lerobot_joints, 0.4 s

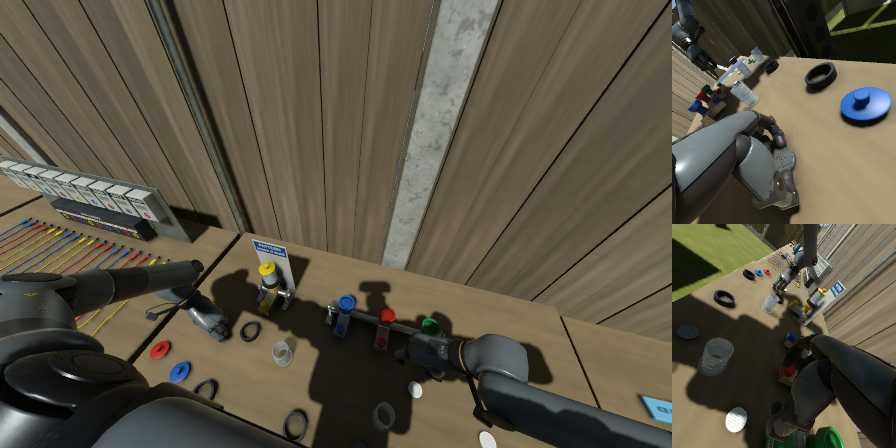R joints 37 77 -86 133 45 -24 -1, 347 -118 128, 1 1 -100, 23 97 1, 32, tips 17 13 113, 27 79 110, 6 44 74, -13 40 67. L joints 19 75 -64 68 134 -63 -133, 301 491 2, -1 -1 -100, 17 98 -2, 19, tips 17 -21 107, 26 -69 109, 6 -44 72, -13 -40 64. Torso joints 836. Base. Camera 129 24 776, 70 21 -68, 29 -96 0
{"right_j1.pos": 36.8, "right_j2.pos": 76.8, "right_j3.pos": -86.3, "right_j4.pos": 132.7, "right_j5.pos": 45.0, "right_j6.pos": -23.6, "right_j7.pos": -0.8, "right_grip.pos": 33, "right_thumb_x.pos": 17.2, "right_thumb_y.pos": 12.5, "right_thumb_z.pos": 112.6, "right_index_x.pos": 26.9, "right_index_y.pos": 78.5, "right_index_z.pos": 110.1, "right_middle_x.pos": 5.6, "right_middle_y.pos": 43.8, "right_middle_z.pos": 74.4, "right_ring_x.pos": -13.1, "right_ring_y.pos": 40.4, "right_ring_z.pos": 66.7, "left_j1.pos": 18.5, "left_j2.pos": 74.6, "left_j3.pos": -63.8, "left_j4.pos": 67.7, "left_j5.pos": 134.3, "left_j6.pos": -63.3, "left_j7.pos": -133.4, "left_grip.pos": 20, "left_thumb_x.pos": 17.5, "left_thumb_y.pos": -21.3, "left_thumb_z.pos": 107.5, "left_index_x.pos": 26.0, "left_index_y.pos": -69.2, "left_index_z.pos": 108.7, "left_middle_x.pos": 5.6, "left_middle_y.pos": -43.8, "left_middle_z.pos": 72.1, "left_ring_x.pos": -13.1, "left_ring_y.pos": -40.2, "left_ring_z.pos": 64.5, "t1.pos": 836.0, "forward.pos": 0.0, "left.pos": 0.0, "turn_left.pos": 0.0}

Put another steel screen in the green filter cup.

{"right_j1.pos": 50.6, "right_j2.pos": 81.9, "right_j3.pos": -102.4, "right_j4.pos": 135.2, "right_j5.pos": 72.8, "right_j6.pos": -19.6, "right_j7.pos": -38.6, "right_grip.pos": 29, "right_thumb_x.pos": 17.2, "right_thumb_y.pos": 14.4, "right_thumb_z.pos": 111.1, "right_index_x.pos": 26.8, "right_index_y.pos": 75.8, "right_index_z.pos": 108.7, "right_middle_x.pos": 5.6, "right_middle_y.pos": 43.8, "right_middle_z.pos": 74.3, "right_ring_x.pos": -13.1, "right_ring_y.pos": 40.5, "right_ring_z.pos": 65.9, "left_j1.pos": 18.4, "left_j2.pos": 76.3, "left_j3.pos": -63.6, "left_j4.pos": 70.3, "left_j5.pos": 134.5, "left_j6.pos": -62.9, "left_j7.pos": -132.3, "left_grip.pos": 16, "left_thumb_x.pos": 17.4, "left_thumb_y.pos": -23.4, "left_thumb_z.pos": 107.5, "left_index_x.pos": 26.0, "left_index_y.pos": -66.2, "left_index_z.pos": 108.4, "left_middle_x.pos": 5.6, "left_middle_y.pos": -43.9, "left_middle_z.pos": 67.9, "left_ring_x.pos": -13.2, "left_ring_y.pos": -40.2, "left_ring_z.pos": 61.6, "t1.pos": 835.9, "forward.pos": 0.0, "left.pos": 0.0, "turn_left.pos": 0.0}
